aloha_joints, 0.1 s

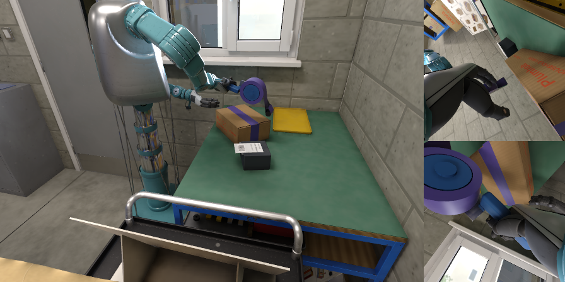R joints 39 82 -88 130 -65 -31 -46, 406 -254 1127, 85 38 35, 24 31 -92, 0, tips 43 75 99, 20 38 99, 3 36 68. L joints 7 2 -61 83 35 5 -112, 352 -179 986, 93 -36 -11, 35 93 -7, 70, tips 15 -5 124, 21 -89 125, 4 -89 125. Torso joints 472. Base. Camera -134 -1227 1409, 35 80 -49, 91 -41 -3
[0.120, 0.033, -1.064, 1.448, 0.609, 0.080, -1.960, 0.73, 0.015, -0.005, 0.124, 0.021, -0.089, 0.125, 0.004, -0.089, 0.125, 0.689, 1.430, -1.543, 2.272, -1.131, -0.545, -0.796, 0.00, 0.043, 0.075, 0.099, 0.020, 0.038, 0.099, 0.003, 0.036, 0.068, 0.472, 0.000, 0.000, 0.000]

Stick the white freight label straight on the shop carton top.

[0.119, 0.034, -1.063, 1.449, 0.608, 0.080, -1.961, 0.72, 0.015, -0.005, 0.124, 0.021, -0.089, 0.125, 0.004, -0.089, 0.125, 0.686, 1.551, -1.546, 2.270, -1.179, -0.389, -0.806, 0.00, 0.039, 0.088, 0.087, 0.019, 0.030, 0.092, 0.002, 0.041, 0.063, 0.472, 0.000, 0.000, 0.000]
